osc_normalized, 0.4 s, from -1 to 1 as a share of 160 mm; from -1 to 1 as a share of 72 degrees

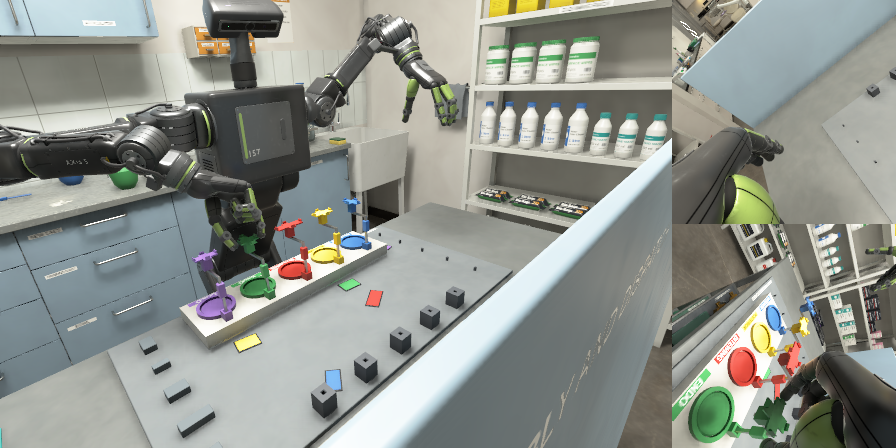R 382 -241 150, 50 4 -87, -2 100 4, 26, tips 16 18 125, 15 75 125, 7 43 68, -10 42 59, -22 40 54. L 414 257 300, 0 0 -100, -100 0 0, 96, tips 15 12 123, 21 -106 124, 4 -106 125, -13 -107 122, -28 -104 102. Base. Camera 961 -512 423, -70 59 -39, 66 75 -6

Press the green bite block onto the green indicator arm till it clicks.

[0.004, 0.003, 0.018, 0.000, 0.000, 0.000, 0.45, -0.007, 0.002, 0.000, 0.000, 0.000, 0.000, 0.000, 0.004, 0.022, 0.000, -0.007, 0.032, 0.004, -0.004, 0.018, 0.000, 0.000, 0.000, 0.000, 0.000, 0.000, -1.00, 0.000, 0.000, 0.000, 0.000, 0.000, 0.000, 0.000, 0.000, 0.000, 0.000, 0.000, 0.000, 0.000, 0.000, 0.000, 0.000, 0.000, 0.000]
